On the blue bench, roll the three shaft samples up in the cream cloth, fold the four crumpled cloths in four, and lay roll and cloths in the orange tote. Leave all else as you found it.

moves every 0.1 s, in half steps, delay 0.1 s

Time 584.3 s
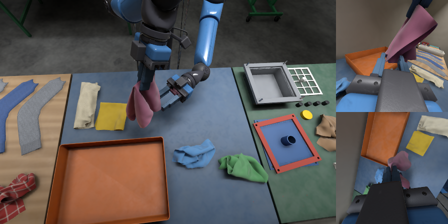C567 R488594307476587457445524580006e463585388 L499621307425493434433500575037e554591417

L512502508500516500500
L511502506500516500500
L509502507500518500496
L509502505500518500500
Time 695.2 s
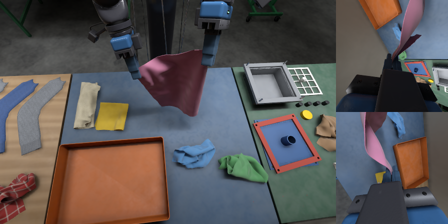C567 R481605324523587455500454411006e444591418 L532580318499581441552550569007e550590404

R490484506493510516490 L505518513502484516500
R492486507493510516500 L506520515501484514500
R492486507493510516500 L507522517501484514500
R493488509493510516500 L505522517502484516500
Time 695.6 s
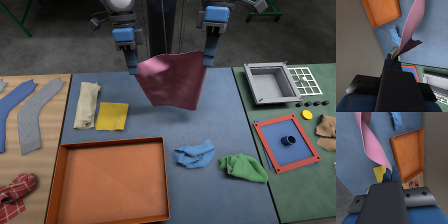C567 R479602326509586450498450413006e444591418 L534584321497582443537554575007e552591409

R493488509495510515500 L505522517502484516500
R493488509495510515500 L503524518501484514500
R494488511493510516500 L503524518501484514500
R494490511493510516500 L502526521504484516500
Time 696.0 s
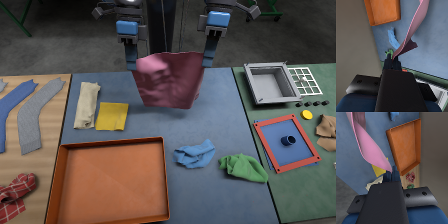C567 R477599328494584445498445416005e443591417 L535590325494582443519557580007e555591419

R494490511493510516500 L502526521504486516500
R497492510495508515500 L502522516501488513500
R497494510496506512500 L501518514500488511500
R498494505497506508500 L500514511501490508500
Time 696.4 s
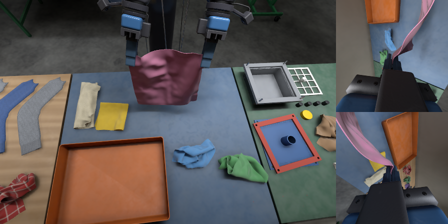C567 R477598330482580443499442418005e443591417 L535595329491582444507556582007e556590426

R497496503498504505500 L499510509502494506500
L500506504
hold
hold
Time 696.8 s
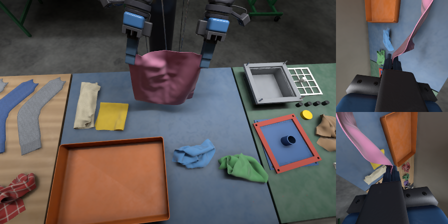C567 R476597331478579442499441419005e443591416 L535597330491583445501556583007e557590429

hold
hold
hold
hold
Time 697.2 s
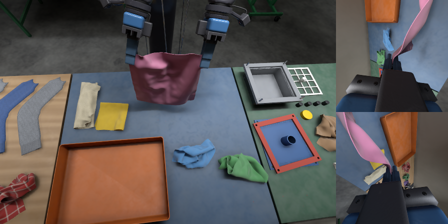C567 R476597331479579443499441419005e443591416 L535597330491583445502556583007e557590429

hold
hold
hold
hold
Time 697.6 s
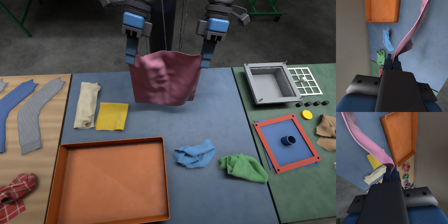C567 R476597331478579443499441419005e443591416 L535597330491583445502556583007e557590429

hold
hold
hold
R501500502
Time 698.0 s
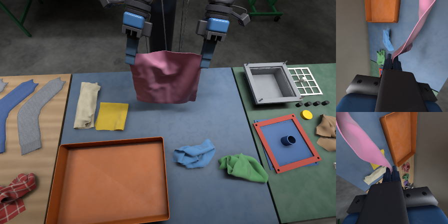C567 R476597331479579442499441419005e443591417 L535597330491583445502556583007e557590429

hold
hold
hold
hold
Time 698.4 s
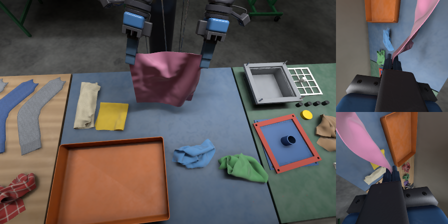C567 R476597331479579443499441419005e443591416 L535597330491583445502556583007e557590429

hold
hold
hold
hold
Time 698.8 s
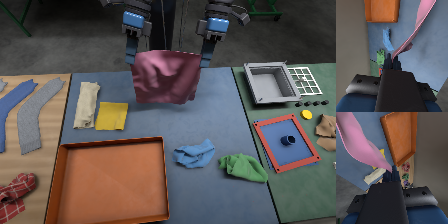C567 R476597331479579443499441419005e443591416 L535597330491583445502556583007e557590429

hold
hold
hold
hold
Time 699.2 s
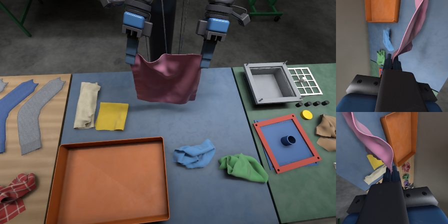C567 R476597331479579443499441419005e443591416 L535597330491583445502556583007e557590429

hold
hold
hold
hold
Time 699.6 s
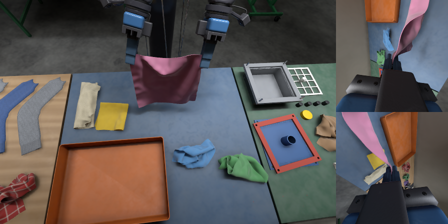C567 R476597331479579443499441419005e443591416 L535597330491583445502556583007e557590429

hold
hold
hold
hold
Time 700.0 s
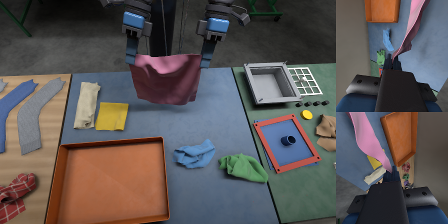C567 R476597331479579443499441419005e443591416 L535597330491583445502556583007e557590429

hold
hold
hold
hold
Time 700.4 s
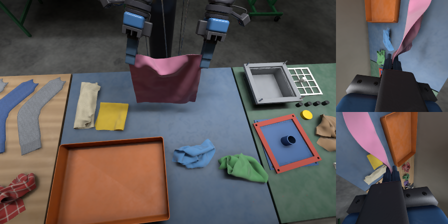C567 R476597331479579442499441419005e443591416 L535597330491583445502556583007e557590429

hold
hold
hold
hold
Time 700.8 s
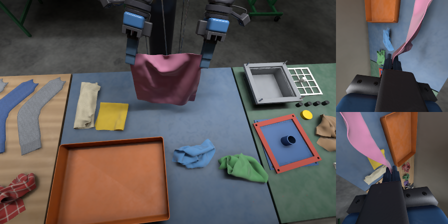C567 R476597331479579443499441419005e443591416 L535597330491583445502556583007e557590429

hold
hold
hold
hold
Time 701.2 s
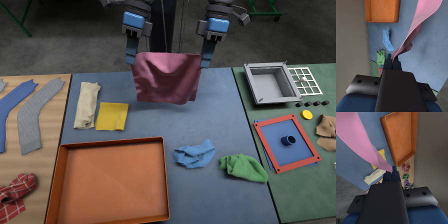C567 R476597331479579442499441419005e443591416 L535597330491583445502556583007e557590429

hold
hold
hold
hold
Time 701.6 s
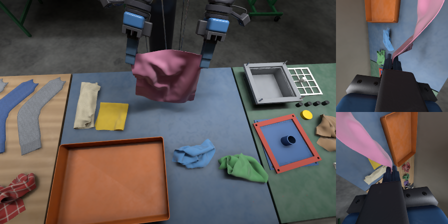C567 R476597331479579443499441419005e443591416 L535597330491583445502556583007e557590429

hold
hold
hold
R499504503 L501504504
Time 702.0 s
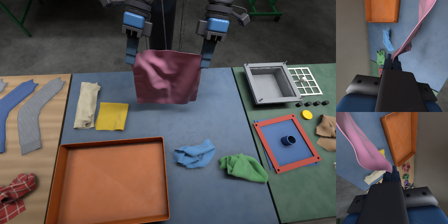C567 R476597331479579443499441419005e443591416 L535597330491583445502556583007e557590429

R497510508503500501500 L503512507502498499500
R496516512504500500500 L504518511504498499500
R495522515504500500500 L506524515504498499500
R493528520506500500500 L506530519506498498500
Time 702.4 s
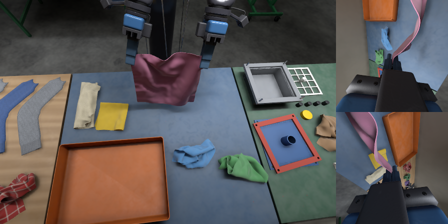C567 R476600333478580444499443418005e442591418 L536600332492584446501554584007e558589431

R493532525506500500500 L507534523507498497500
R493534526508500499500 L507536527509500496500
R495534526511500500500 L505538528510500498500
R496534517513500499500 L505536517511500500500
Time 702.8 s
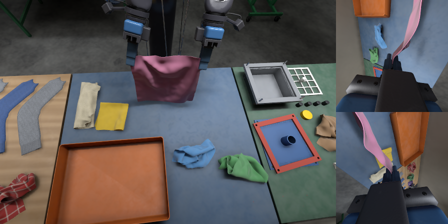C567 R474607338479583449499447415005e438590422 L537608337494587451502549587007e559588436

R498534505513500499500 L503534503513500499500
R499532487511500500500 L501534487511500500500
R500530474511500500500 L500532474511500500500
R500528468509500501500 L500528468509500501500
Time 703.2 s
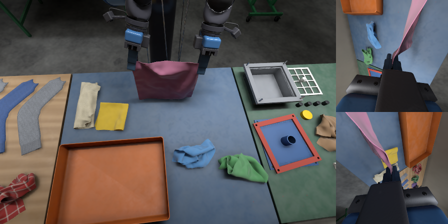C567 R474614338478587456499455411005e439590422 L538616337494591458502542591006e559588436

R500524463506500500500 L499524464507500501500
R499522464506500500500 L499520464506500500500
R499520464506500500500 L501520465506500500500
R500520463504500500500 L501520465506500500500
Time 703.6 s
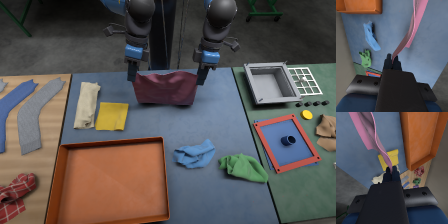C567 R473620330479590462499460408005e443591417 L537621329494593464502537593006e556590426

R501520465504500500500 L499522464
R499522464504500500500 L499522464504500500500
R499524464504500499500 L501524465506500500500
R499524466504500499500 L501524465506500500500
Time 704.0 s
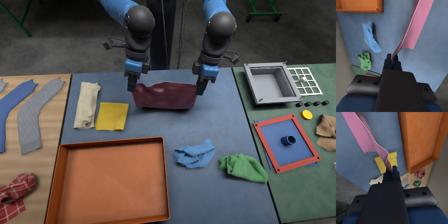C567 R473625322478591465498464407005e447591410 L537626321494594467502533594006e554591417

R501524465504500500500 L499524466504500500500
R501524465 L499524466504500500500
R499524466503500501500 L499524466504500500500
R499524466504500499500 L499524466506498500500
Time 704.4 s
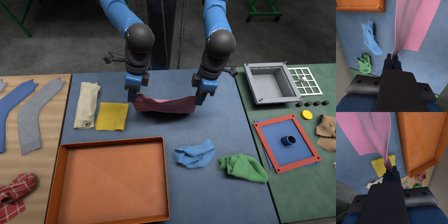C567 R473630314478592468498467406005e450590404 L537632313494596471502529596006e553591409

R500524468504498499500 L499524466
R499524466504498500500 L499524466504500499500
R500526468504500500500 L500526468504500500500
R500528468 L500528468504500500500
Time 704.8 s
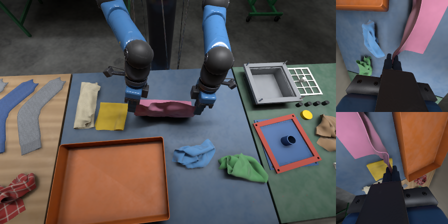C567 R473636306479593471499470405005e453589397 L537637306495597475502525597006e551590400

R500528468502500499500 L500528468504500500500
R501528470504500499500 L501526470504500500500
R501528470504500500500 L501526470504500500500
R498526468504500500500 L499528470504500500500
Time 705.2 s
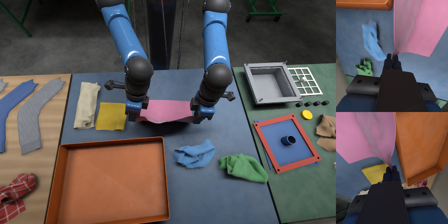C567 R473643299479594474499473404005e456587388 L537645298494598479501521598006e550588389

R498526468 L498528468504500499500
R500524472502500499500 L500524472504500499500
R500520478 L499518477
R500512485502500499500 L500512485503500501500
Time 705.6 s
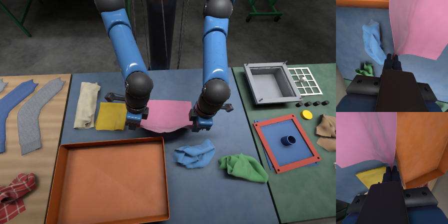C567 R473648293479595476498475403005e457585382 L537650292495598482501518598006e550586383

R501508491 L501508491
L500504496
R500502500
hold
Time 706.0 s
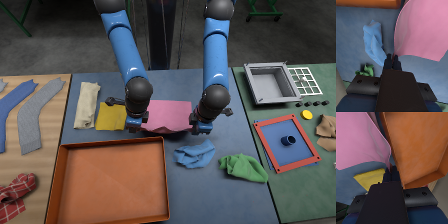C567 R473650291479595476498476403005e458583379 L537652290494598483501517598006e549584379

hold
R500498500
hold
hold
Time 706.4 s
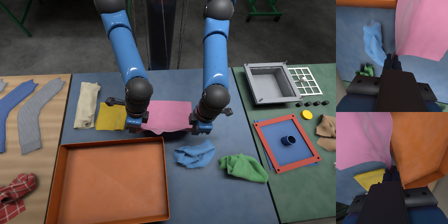C567 R473650291479595476498476403005e458583379 L537652290494598483501517598006e549584379

hold
hold
hold
hold
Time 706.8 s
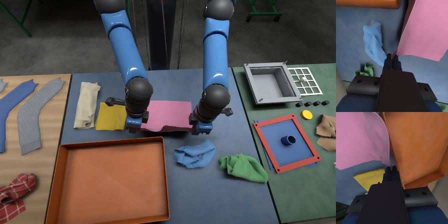C567 R473650291479595476498476403005e458583379 L537652290494598483501517598006e549584379

hold
hold
hold
hold
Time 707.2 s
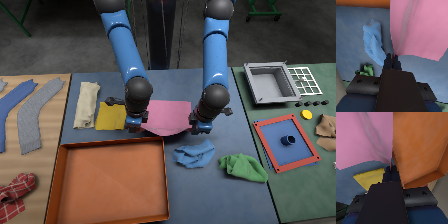C567 R473650291479595476498476403005e458583379 L537652290494598483501517598006e549584379

hold
hold
hold
hold
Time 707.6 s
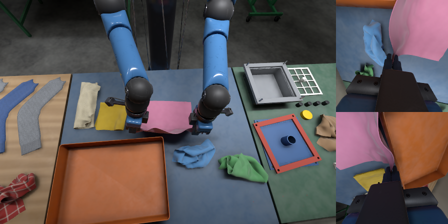C567 R473650291479595476498476403005e458583379 L537652290494598483501517598006e549584379

hold
hold
hold
hold
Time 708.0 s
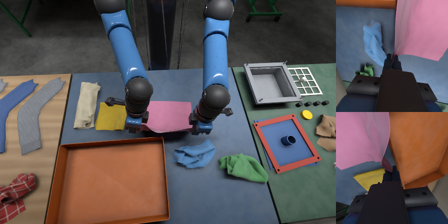C567 R473650291479595476498476403005e458583379 L537652290494598483501517598006e549584379

hold
hold
hold
hold
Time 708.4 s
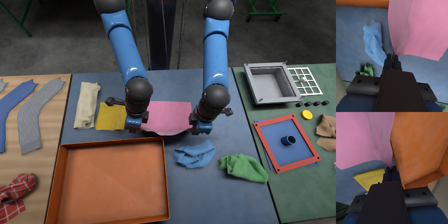C567 R473650291479595476498476403005e458583379 L537652290494598483501517598006e549584379

hold
hold
hold
hold
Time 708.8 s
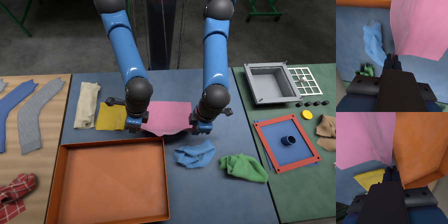C567 R473650291479595476498475403005e458583379 L537652290494598483501517598006e549584379

hold
hold
hold
hold
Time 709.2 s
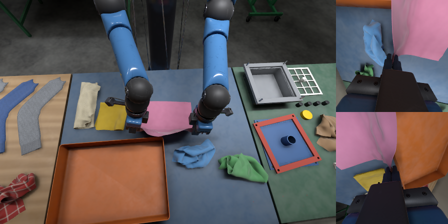C567 R473650291479595476498476403005e458583379 L537652290494598483501517598006e549584379

hold
hold
hold
hold
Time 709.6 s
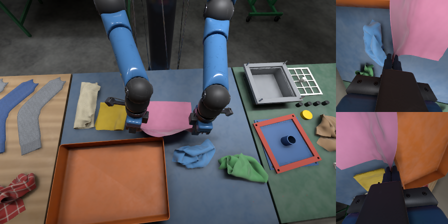C567 R473650291479595476498476403005e458583379 L537652290494598483501517598006e549584379

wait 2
R500498506 L500496504497500499500
R501496513498500501500 L501494513
R499492520496500500500 L502492521496500500500
R500490526494500500500 L503490525492500501500
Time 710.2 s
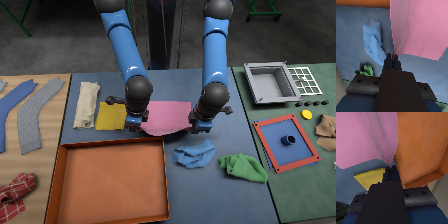C567 R473650292479595476498475403005e458584381 L537651291495598482501518598006e549585381

R500490532492500501500 L503490533489500500500
R502492538489500500500 L504490537487500501500
R501496540489500500500 L505494539487500501500
R501500540487500501500 L505498539485500500500
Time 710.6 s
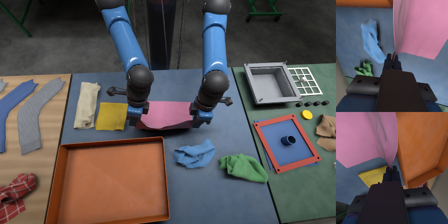C567 R473648300479593469498468405005e454588393 L538649299494596473501527596006e551589396

R500506539487500501500 L503506540483500500500
R500512537487500501500 L503512540483500500500
R501516536487500501500 L504514537483500500500
R501516536487498499500 L503514535483500500500
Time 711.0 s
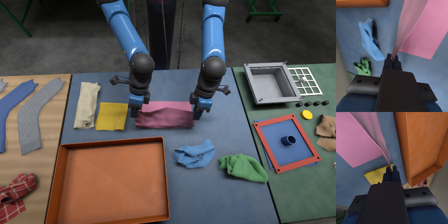C567 R473649308478589460498459409005e450590404 L539650307494592461501539592006e553591411

R501518536487498499500 L501518536483500500500
R501522534487500501500 L501520534483500500500
R500524532486500501500 L503524533485500500500
R502526532485500500500 L504524531485500500500
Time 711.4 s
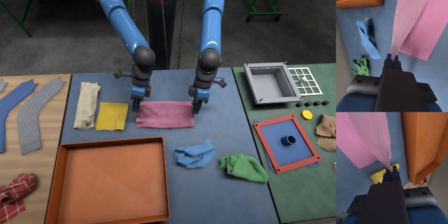C567 R474653315478585453499451413005e447591411 L539654314494587451501549587006e554591421

R502526532487500499500 L502526532485500500500
R502526532487500501500 L500526532485500500500
R501528530487500501500 L501528530485500500500
R500530528488500498500 L502530527486500501500
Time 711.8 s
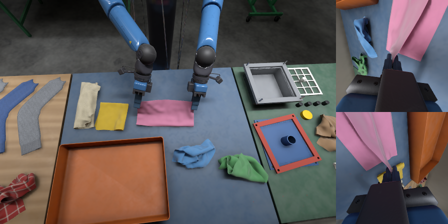C567 R474659322478580444499442418005e443591418 L540659321494581442501558581006e556589431

R500534526489500500500 L501532525486500501500
R501532523489500500500 L499530524487500499500
R500528522491500499500 L500526522489502500500
R500524517493498499500 L500522517492502501500
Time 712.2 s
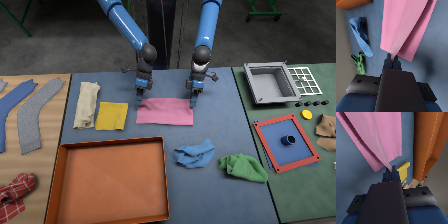C567 R474667328478574436499435424005e439591421 L540667327494574433501567574006e558588437

R500518511494498500500 L501518513494500500500
R500514506 L499512507496500500500
L499506503
hold
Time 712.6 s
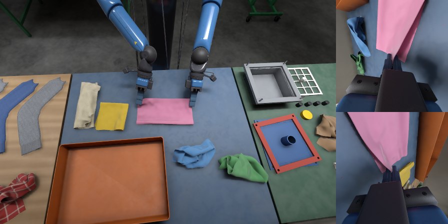C567 R474670331479572434499432427005e439590421 L540670330493571430502570571006e559587438

hold
hold
hold
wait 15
R500502500498502501500 L501502497
